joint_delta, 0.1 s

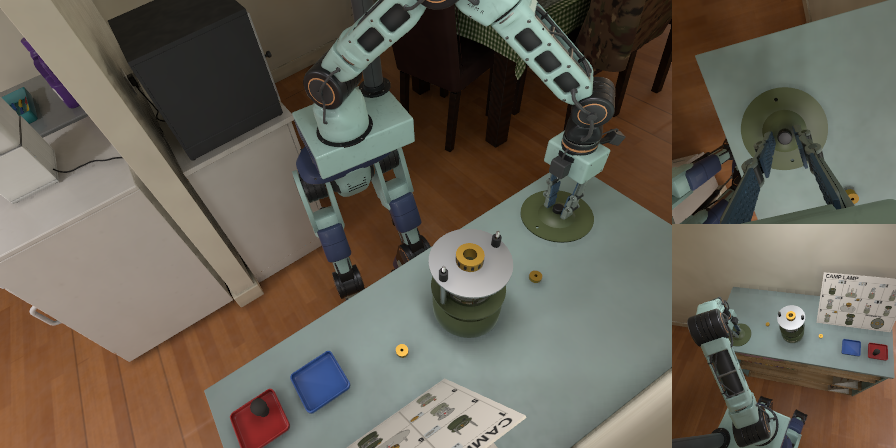R joints -38 43 6 94 -7 43 -53, 424 363 900, 1 0 -100, 98 18 1, 34. Torso joints 394. Base. Camera 878 -192 1706, -63 7 -77, 34 92 -20

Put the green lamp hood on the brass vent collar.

R499501499498500502502482 B500500500
